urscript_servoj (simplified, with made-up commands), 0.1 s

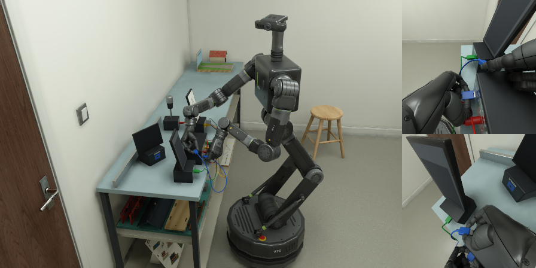R joints 49 9 -59 75 61 -63 62, 460 122 104, -46 62 -63, 87 17 -46, 5, tips 15 33 124, 16 62 124, 7 45 63, -9 42 52, -22 42 48. L joints 12 10 -50 105 -28 -104 139, 403 98 29, 56 -17 -81, -10 -98 14, 4, tips 11 -34 105, 18 -62 109, 7 -45 63, -10 -43 56, -22 -41 51. Torso joints 365. Base. Camera 592 1742 1078, -9 -88 -47, -99 13 -5
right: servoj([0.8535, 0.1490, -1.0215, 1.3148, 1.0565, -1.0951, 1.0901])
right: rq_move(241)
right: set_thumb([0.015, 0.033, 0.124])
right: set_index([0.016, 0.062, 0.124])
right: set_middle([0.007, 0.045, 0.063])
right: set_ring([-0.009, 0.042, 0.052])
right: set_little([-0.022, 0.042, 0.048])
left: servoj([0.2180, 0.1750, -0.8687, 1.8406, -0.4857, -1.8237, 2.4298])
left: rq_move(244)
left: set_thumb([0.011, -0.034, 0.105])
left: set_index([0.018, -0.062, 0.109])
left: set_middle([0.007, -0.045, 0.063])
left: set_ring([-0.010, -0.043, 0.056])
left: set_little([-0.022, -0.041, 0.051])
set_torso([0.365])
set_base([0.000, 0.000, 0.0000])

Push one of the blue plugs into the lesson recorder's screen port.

right: servoj([0.8070, 0.1310, -1.0179, 1.2750, 1.1151, -1.0600, 1.0285])
right: rq_move(255)
right: set_thumb([0.019, 0.062, 0.111])
right: set_index([0.021, 0.035, 0.112])
right: set_ring([-0.010, 0.044, 0.055])
right: set_little([-0.022, 0.042, 0.050])
left: servoj([0.2397, 0.1535, -0.8617, 1.8055, -0.4922, -1.8210, 2.4343])
left: rq_move(255)
left: set_thumb([0.020, -0.058, 0.090])
left: set_index([0.024, -0.035, 0.090])
left: set_little([-0.021, -0.041, 0.052])
set_base([0.000, 0.000, 0.0003])
